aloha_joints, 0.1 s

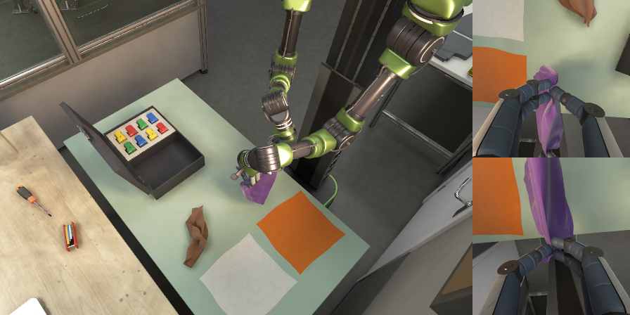R joints -35 2 117 32 -93 134, 386 59 1066, 0 0 -100, 0 -100 0, 0, tips 0 -8 144, 12 9 146, -12 8 146. L joints -10 21 92 40 -101 112, 576 64 1068, 0 0 -100, 1 -100 0, 0, tips 0 8 144, 12 -8 145, -12 -7 146. Torso joints 791. Base. Camera 1015 444 2084, -39 -39 -83, -74 67 3
[-0.173, 0.368, 1.597, 0.700, -1.761, 1.962, 0.00, 0.000, 0.008, 0.144, 0.012, -0.008, 0.145, -0.012, -0.007, 0.146, -0.603, 0.036, 2.037, 0.560, -1.625, 2.330, 0.00, 0.000, -0.008, 0.144, 0.012, 0.009, 0.146, -0.012, 0.008, 0.146, 0.791, 0.000, 0.000, 0.000]

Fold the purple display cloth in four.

[-0.213, 0.357, 1.527, 0.681, -1.669, 1.932, 0.00, 0.000, 0.006, 0.143, 0.012, -0.008, 0.145, -0.012, -0.007, 0.145, -0.555, -0.020, 2.012, 0.578, -1.578, 2.250, 0.00, 0.000, -0.007, 0.144, 0.012, 0.008, 0.145, -0.012, 0.008, 0.145, 0.791, 0.000, 0.000, 0.000]
